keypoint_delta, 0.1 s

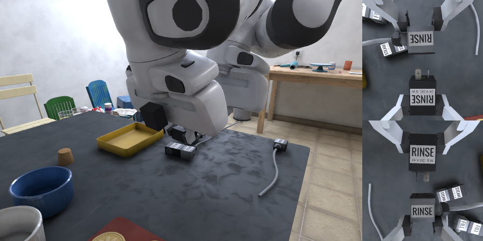R 66 164 464, -23 93 -27, -75 0 66, 27. L -2 165 389, 22 95 24, 73 0 -69, 30. Camera 269, 0 34 94, 100 -1 0

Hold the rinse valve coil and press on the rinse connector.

R497500493489500509507500495 L504500503491500509506500493
